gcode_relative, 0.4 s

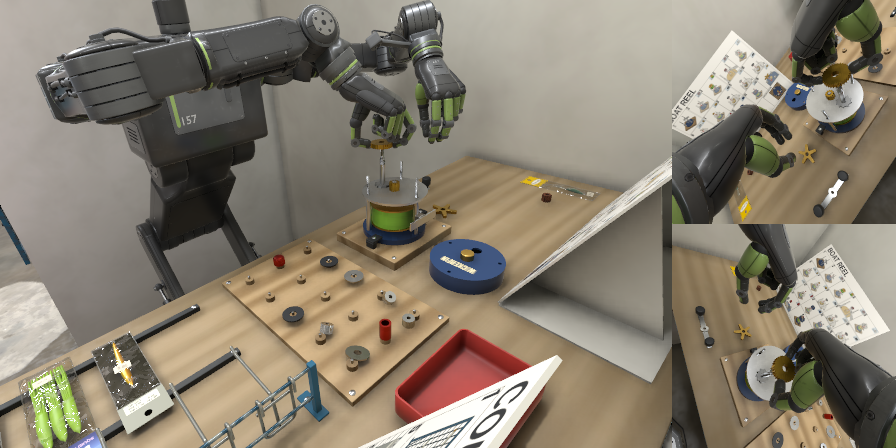R 461 154 174, 0 0 -100, 77 64 0, 22, tips 17 21 107, 17 71 108, 6 45 63, -10 42 56, -22 42 51. L 466 293 172, -1 0 -100, -91 42 1, 20, tips 15 -29 124, 24 -64 125, 6 -64 125, -10 -40 66, -21 -39 60. Base. Camera 920 -343 408, -67 55 -49, 66 75 -7

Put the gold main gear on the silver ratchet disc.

T1 G91 G1 X-0.8 Y1.4 Z-0.9 A0.0 B0.0 C0.0 S6.4
T2 G91 G1 X0.0 Y-0.4 Z0.1 A0.0 B0.0 C0.0 S20.4
